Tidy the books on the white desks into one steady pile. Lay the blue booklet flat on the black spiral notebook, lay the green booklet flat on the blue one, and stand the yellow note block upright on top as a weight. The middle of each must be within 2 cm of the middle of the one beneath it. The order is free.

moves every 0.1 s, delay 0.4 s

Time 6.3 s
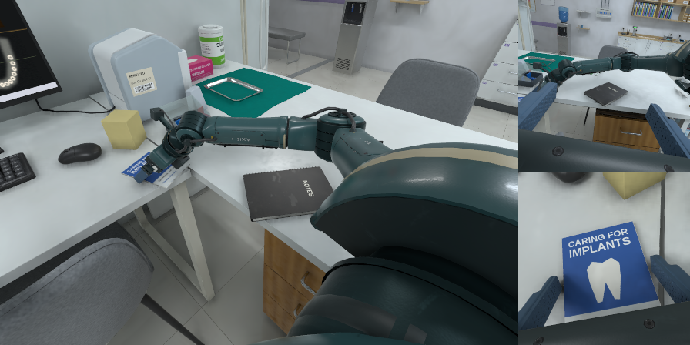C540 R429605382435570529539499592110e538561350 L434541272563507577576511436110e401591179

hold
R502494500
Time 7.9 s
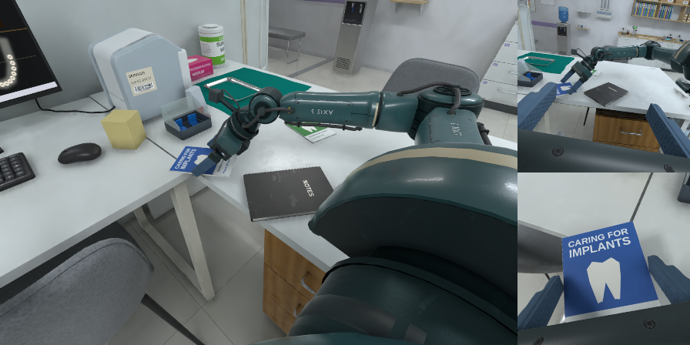C540 R472591372430571509513500599104e582542337 L434541272563507577576510436110e401591179

R553501488500490500500e523486469
R552502489500491500500e520489470
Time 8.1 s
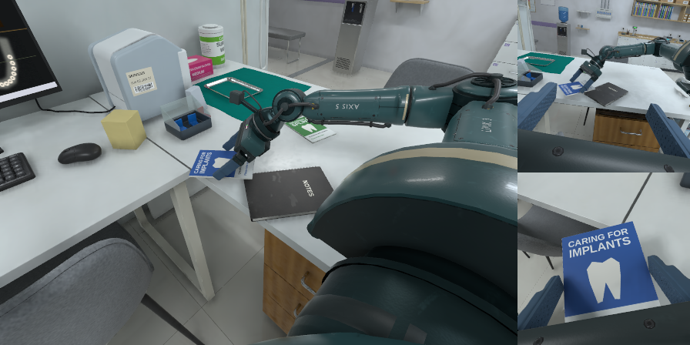C540 R484592369430571504505500600104e589536331 L434541272563507577576510436110e401591179

R550501491500493500500e517492472
R542501493500494499500e512496479
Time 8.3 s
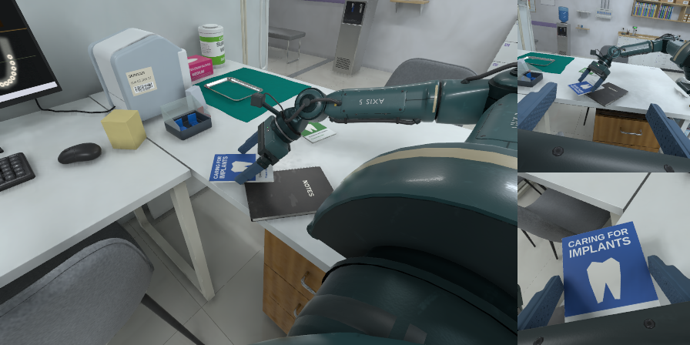C540 R495592365429571499498500600104e595532324 L434541272563507577576510436110e401591179

R530502494499495499500e508497485
R517501497
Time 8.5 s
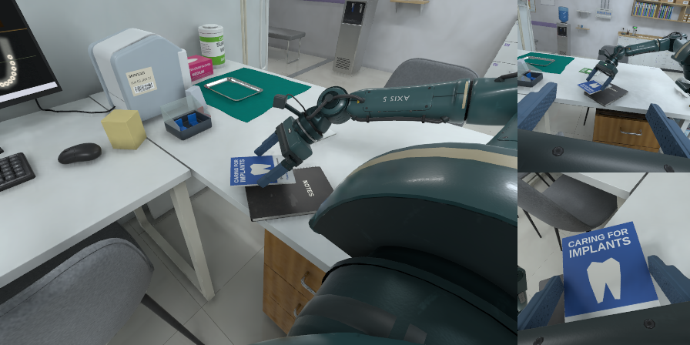C540 R506592363430571494490500600104e599529317 L434541272563507577576510436110e401591179

R506500499
R501500500
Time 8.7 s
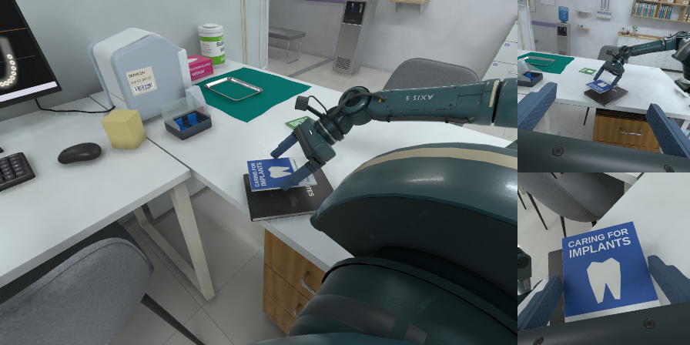C540 R517592361430571490486499599104e602529312 L434541272563508577576511436110e401591179

hold
R500501500
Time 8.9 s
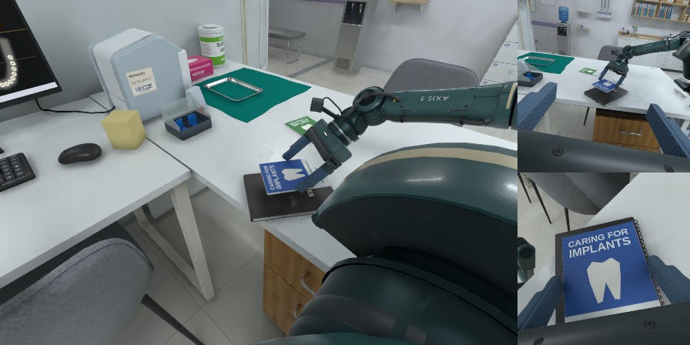C540 R522592360430571488483500599104e603528310 L434541272563508577576511436110e401591179

R496506499
R493511497500501500500
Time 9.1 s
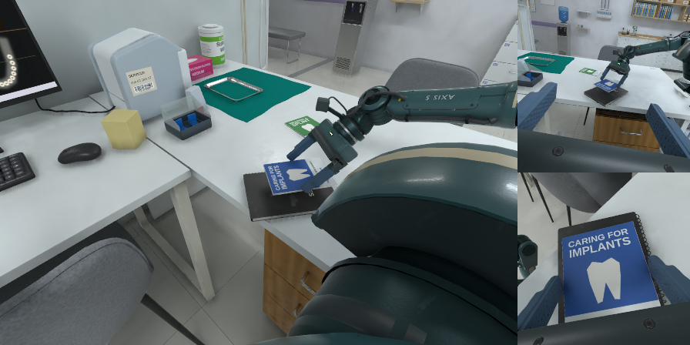C540 R523592360431571487482500598104e603528310 L434541272563508577576510436110e401591179

R491514496
R491513496500501500500
R495513498
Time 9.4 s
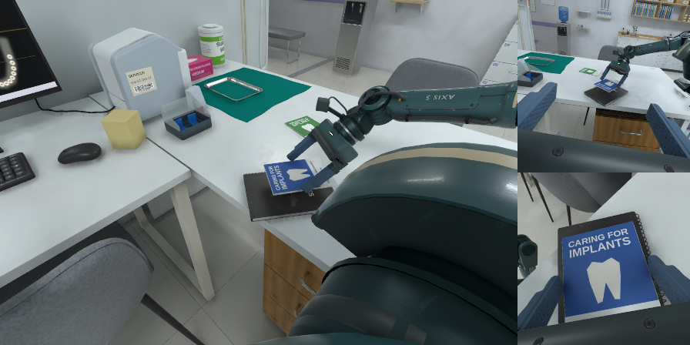C540 R523592360431571488483500598104e603528311 L434541272563508577576511436110e401591179

R499512500501501500500
R500509500
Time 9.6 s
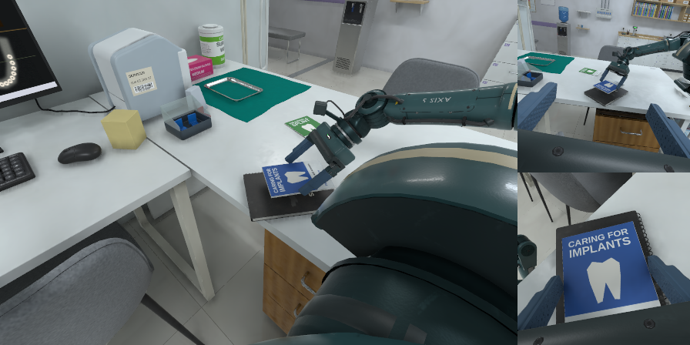C540 R521595359431571488483500599104e602528312 L434541272563508577576510436110e401591179

R500507500
R500505500
